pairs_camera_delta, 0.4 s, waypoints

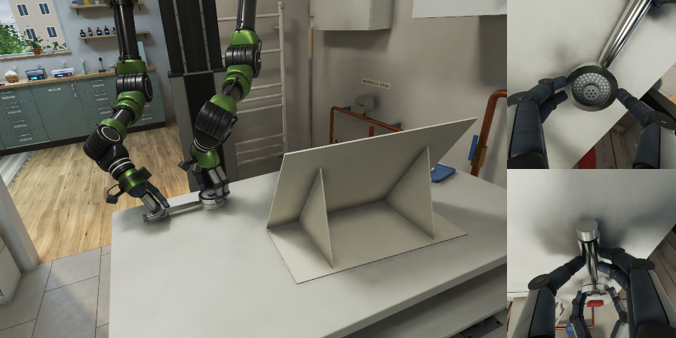R -250 114 873, 51 69 52, -37 -37 85, 16, tips 0 -17 145, 12 17 146, -12 14 145. L -121 66 908, 10 90 42, -70 -24 68, 69, tips 0 44 144, 12 -42 146, -12 -42 146. Base. Camera 480, -8 -90 -43

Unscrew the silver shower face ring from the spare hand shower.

R: position x=+0 y=+0 z=+0 rotation rx=+0.0 ry=-0.1 rz=+0.1 grip=-15 thumb thumb_x=+0 thumb_y=+13 thumb_z=-4 index index_x=+0 index_y=-13 index_z=-5 middle middle_x=+0 middle_y=-8 middle_z=-3 | L: position x=-1 y=+0 z=+1 rotation rx=-5.1 ry=-52.7 rz=-24.1 grip=-15 thumb thumb_x=+0 thumb_y=-11 thumb_z=-1 index index_x=+0 index_y=+8 index_z=+0 middle middle_x=+0 middle_y=+7 middle_z=+0 | base forward=+0 left=+0 turn_left=+0.0
